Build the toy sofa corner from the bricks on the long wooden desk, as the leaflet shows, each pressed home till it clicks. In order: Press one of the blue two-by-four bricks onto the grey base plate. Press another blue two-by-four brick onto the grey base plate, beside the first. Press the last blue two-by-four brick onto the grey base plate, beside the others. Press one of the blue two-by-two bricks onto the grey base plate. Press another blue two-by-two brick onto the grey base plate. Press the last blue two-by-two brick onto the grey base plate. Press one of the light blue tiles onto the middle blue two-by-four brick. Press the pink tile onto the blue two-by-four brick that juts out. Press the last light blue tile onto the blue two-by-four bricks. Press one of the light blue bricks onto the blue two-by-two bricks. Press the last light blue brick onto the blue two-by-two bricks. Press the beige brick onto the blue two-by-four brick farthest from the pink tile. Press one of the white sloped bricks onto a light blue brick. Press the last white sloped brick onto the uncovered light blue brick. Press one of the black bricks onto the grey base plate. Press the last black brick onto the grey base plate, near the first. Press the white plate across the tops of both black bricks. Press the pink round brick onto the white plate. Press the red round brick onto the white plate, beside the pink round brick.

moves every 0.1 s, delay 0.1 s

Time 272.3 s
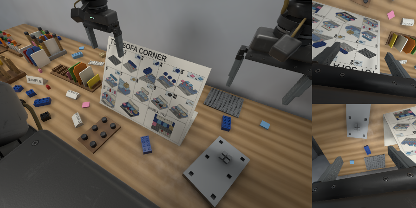C548 R558560313500600500413500549110e574469248 L456568372500600500413500549110e411489329 E530549

hold
R500498500 L500498500
R500492500e500492500 L500492500e500492500
R500484500e500484500 L500484500e500484500
R500476500e500477500 L501476499e500477500
R500472499e499476498 L500472499e501475498
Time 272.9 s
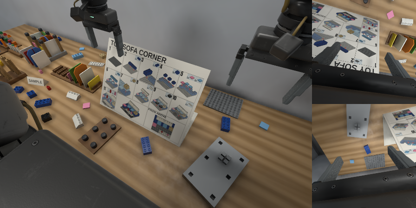C548 R558560313500600500413500549110e574468248 L456568372500600500413500549110e411489329 E530549

R500473499e499476498 L500473500e501475498
R500476499e500478499 L500476500e501477499
R500479500e500478500 L500478500e500479500
R500479501e500478501 L500479500e500479500
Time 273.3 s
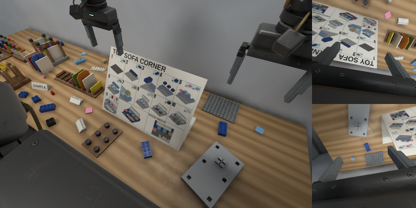C548 R558558313500600500413500549110e573468248 L456566372500600500413500549110e412488329 E530549

R500479500e500478501 L500479500e500479501
R500478499e500478500 L500478500e500478500
R500479499e500478500 L500478500e500478500
R500481500e501479501 L500481499e499479501
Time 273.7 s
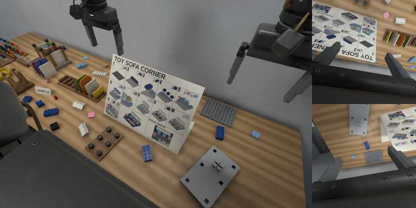C548 R558558313500600500413500549110e573468247 L456566372500600500413500549110e412488329 E530549

R500486500e502481503 L500486499e498483503
hold
hold
hold
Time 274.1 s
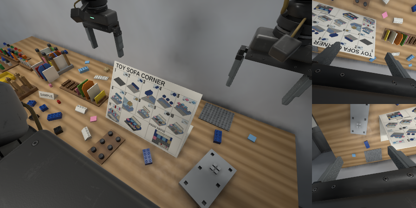C548 R558560313500600500413500549110e574469248 L456568372500600500413500549110e411490329 E530549

hold
hold
B500500502
B500500511
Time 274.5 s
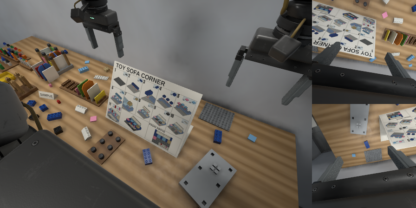C548 R558560313500600500413500549110e574469248 L456568372500600500413500549110e411489329 E530549

B500500527
B500500545
R497499501 L497500500 B500500559
L496500500 B500500567
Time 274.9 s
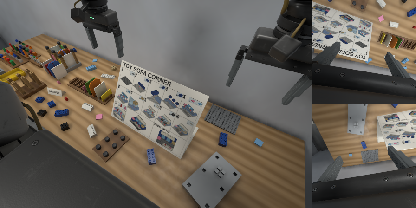C548 R558560313500600500413500549110e573469248 L456568372500600500413500549110e410489329 E530549

B500500570
B500500566
R501500499 L501499499 B500500557
B500500544
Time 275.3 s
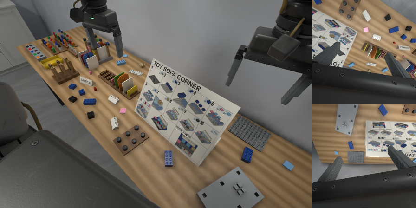C548 R558560313500600500413500549110e574469248 L456568372500600500413500549110e411489329 E530549

B500500527
R502500499 L502500500
L504499500
hold
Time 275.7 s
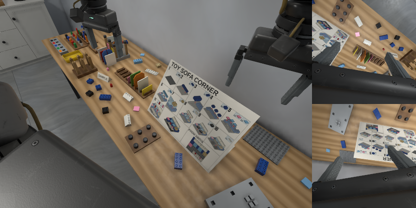C548 R558560313500600500413500549110e574469248 L456568372500600500413500549110e411490329 E530549

hold
hold
hold
R504505499500508500500e512504504
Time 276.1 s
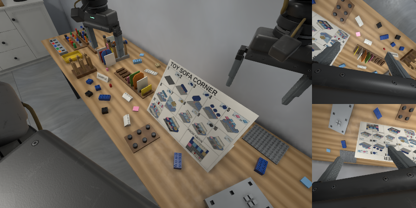C548 R558560313500600500413500549110e574469248 L456568372500600500413500549110e411489329 E530549

R511511498500519500460e521508506
R520520497500533500460e533515510
R525525496500543500460e537519511
R527529495500550500460e545525513
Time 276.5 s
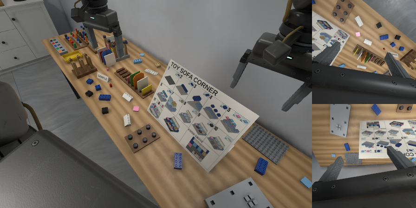C548 R562564313500600500427500569099e581472251 L456568372500600500413500549110e411489329 E530549

R528531495500553500463e544526511
R529532494500554500500
R529531495500553500500
R528532494500553500500
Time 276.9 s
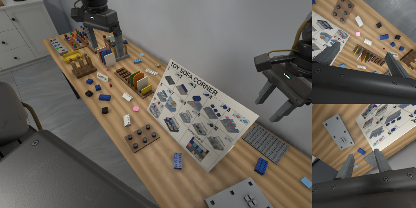C548 R573577311500600500491500600048e598482255 L456568372500600500413500549110e411489329 E530549

R528533495500553500500
R528535495500553499500e527526504
R528536495500552500500e525526504
R527539495500550500500e531536504
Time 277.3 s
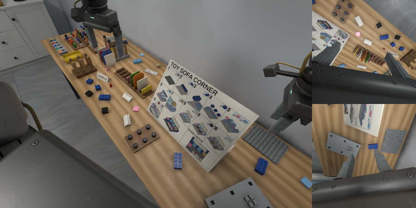C548 R585590309500600500560500580048e610492257 L456568372500600500413500549110e411489329 E530549

R526541495500548500500e532542504
R525546495500547500500
R524548496500545499500
R521550496500541499500
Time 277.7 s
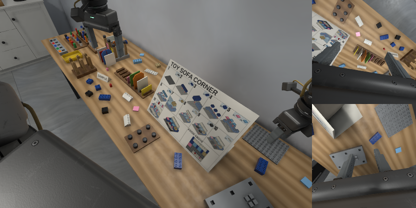C548 R595607307499600500597501524048e622508259 L456568372500600500413500549110e411489329 E530549

R520553496500538499500
R519555496500536500500
R519554497501534500500e517550500
R516550497501530500500e514549499
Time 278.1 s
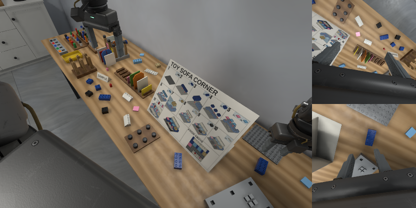C548 R604628306500600499595500470048e630525261 L456568372500600500413500549110e411489329 E530549

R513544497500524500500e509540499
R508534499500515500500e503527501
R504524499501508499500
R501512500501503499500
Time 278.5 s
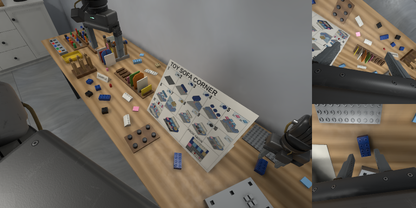C548 R609646305500600499579500439048e633541261 L456568372500600500413500549110e411489329 E530549

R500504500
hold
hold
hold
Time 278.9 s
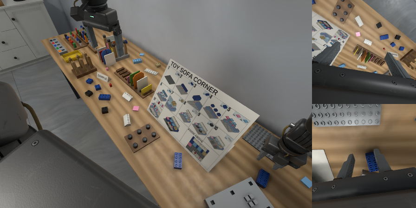C548 R610649305500600500578500437048e633543261 L456567372500600500413500549110e411489329 E530549

R497498494
R494497486
R490497477
R488499472
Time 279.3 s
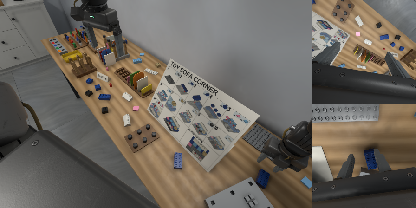C548 R608648301501600500578500437048e634543260 L456567372500600500413500549110e411489329 E530549

R490501476
R493502484
R496502492
hold
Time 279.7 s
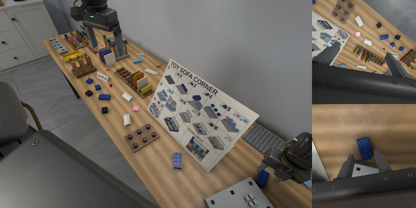C548 R604649293500600500578500437048e637543256 L456567372500600500413500549110e411489329 E530549

hold
hold
R500511500
R500521500e502523500
R500524499e501526500
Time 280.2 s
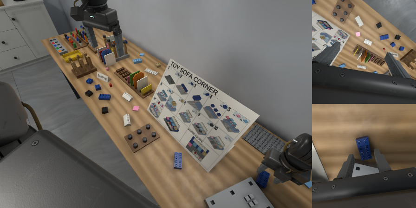C548 R604650293500600500578500437048e637544256 L456567372500600500413500549110e411489329 E530549

R501518500500500500460
R501510500500500500460
R500503500500500500460
R500499500500500500464
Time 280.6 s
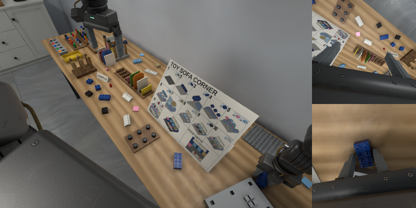C548 R604658292500600500578500437035e637552256 L456568372500600500413500549110e411489329 E530549

hold
hold
R500498500
R500489500
R501478502501497500500
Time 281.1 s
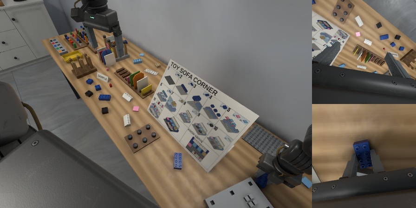C548 R604658293500600500578500437030e637552256 L456568372500600500413500549110e411489329 E530549

R507470511500487500500
R514469521500476500500
R521476531500466500500
R524487534500461500500
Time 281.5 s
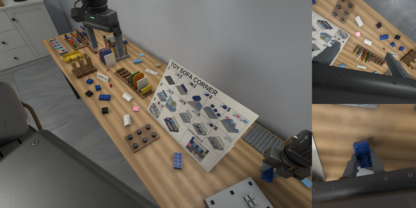C548 R607648297500600500587500451030e638544256 L456568372500600500413500549110e411489329 E530549

R525494537500458500500e485488518
R525498538500457500500e484496520
R525501537501457499500e485507519
R524504536501457500500e484514520
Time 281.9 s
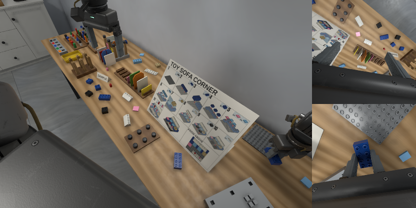C548 R617644311500600500600500505030e632540262 L456568372500600500413500549110e411489329 E530549

R522510533500461500500e484521521
R520515529500466499500e481523522
R513520517500479499500
R506519509501489499500
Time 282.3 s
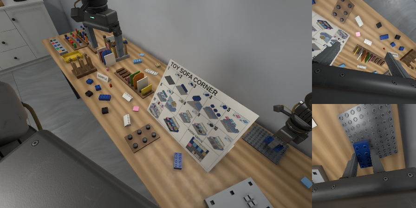C548 R625647325499600499583501556030e625547271 L456568372500600500413500549110e411489329 E530549

R502512502
hold
R500500499
hold
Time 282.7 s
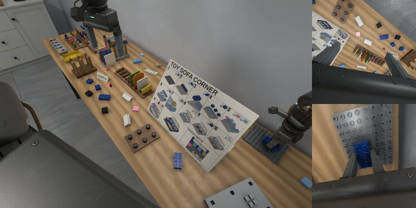C548 R627652327500600500577500563030e623551273 L456567372500600500413500549110e411489329 E530549

hold
R500504499
R499508497500500501500
R499509497
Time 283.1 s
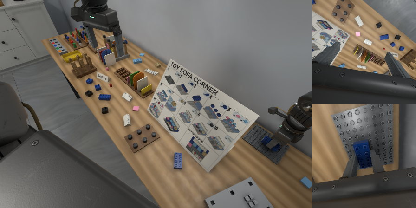C548 R627653327500600500577500563030e623552273 L456568372500600500413500549110e411489329 E530549

R500506499
R500503501
R500503500
R500505500
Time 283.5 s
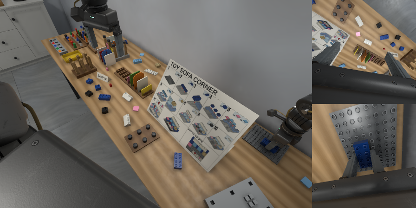C548 R627655326499600500577500563030e623554273 L456567372500600500413500549110e411489329 E530549

R500507500
R500509500
R500510500
R500512500
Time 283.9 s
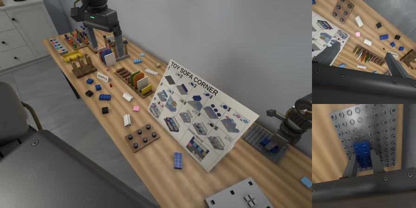C548 R627655327501600500578499563030e623554274 L457567372500600500413500549110e412489330 E530549

R500514500
hold
hold
hold
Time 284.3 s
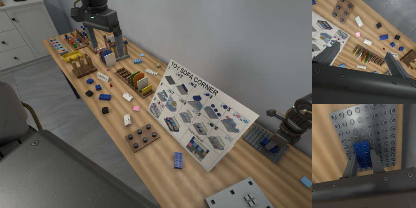C548 R628656327500600501578499563030e623555274 L457567372500600500413500549110e412489330 E530549

R500506499
R500499499
R500497500
hold
R500498500
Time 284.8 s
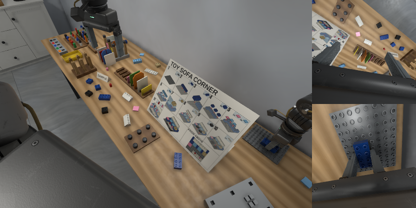C548 R627655326499600500577500563030e623553272 L456568372500600500413500549110e411489329 E530549

R500501500
R500503500
R500504500
R501504500
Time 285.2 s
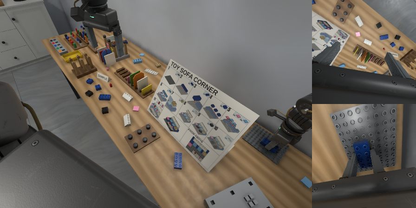C548 R627655327499600500577500563030e623554273 L456567372500600500413500549110e411489329 E530549

R501506500
R501508499
R501510499
R501512499
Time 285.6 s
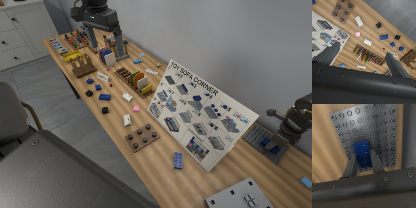C548 R627655327500600500577500563030e623554274 L457567372500600500413500549110e412489330 E530549

R501513499
R501514499
hold
hold
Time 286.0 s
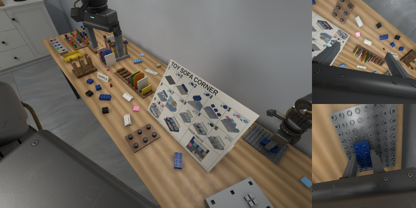C548 R628656327500600501577500563030e623555274 L457567372500600500413500549110e412489330 E530549

R501506499
R501499499
R501497499
hold
R499499499
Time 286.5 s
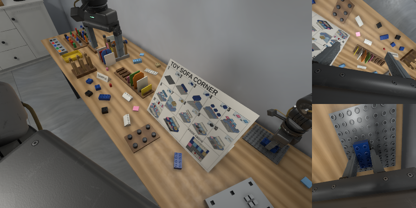C548 R627655326499600500577500563030e623553272 L456568372500600500413500549110e411489329 E530549

R499501500
R500503500
R500504500
R500505500
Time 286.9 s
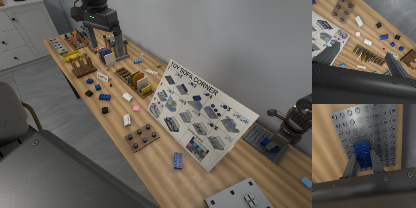C548 R627655327499600500577500563030e623554273 L456567372500600500413500549110e411489329 E530549

R500505500
R500507500
R500509500499500500500
R500511500
